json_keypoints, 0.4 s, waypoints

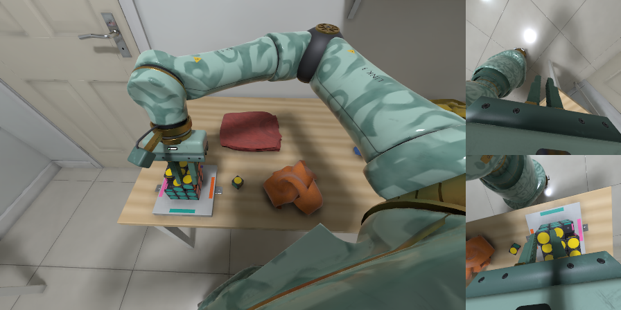R 416 -35 123, -20 11 -97, 53 85 -2, 26. L 373 311 182, -1 0 -100, 100 -8 -1, 12. Base. Head -30 52. Camera 203 -37 449, 53 -31 -79, -50 -87 0
{"right": {"points": [440.2, -47.6, 240.3, 404.1, -54.4, 123.8, 428.4, -15.4, 123.0]}, "left": {"points": [374.0, 311.2, 302.4, 388.9, 310.2, 182.2, 357.0, 312.7, 182.5]}, "base": [0.0, 0.0, 0.000], "head": [-0.522, 0.909]}

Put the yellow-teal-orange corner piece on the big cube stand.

{"right": {"points": [440.1, -47.7, 236.3, 410.9, -43.4, 119.5, 421.5, -26.4, 119.2]}, "left": {"points": [373.4, 312.1, 302.3, 388.7, 310.4, 182.3, 356.8, 313.0, 182.4]}, "base": [0.0, -0.1, 0.000]}
